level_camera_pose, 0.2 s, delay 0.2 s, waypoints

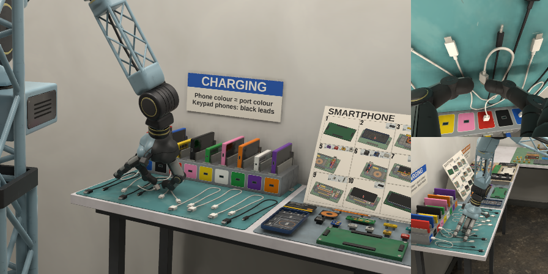R -112 476 1622, 1 94 35, -91 -14 39, 16, tips 0 -21 158, 30 124 157, 0 18 160, -30 124 157. Camera 495, 1 20 98, 100 -5 0
R472619656501594535409486539016t500500500i500500500m500500500r500500500

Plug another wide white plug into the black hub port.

R471621656500593536409485539016i500499501m500500501
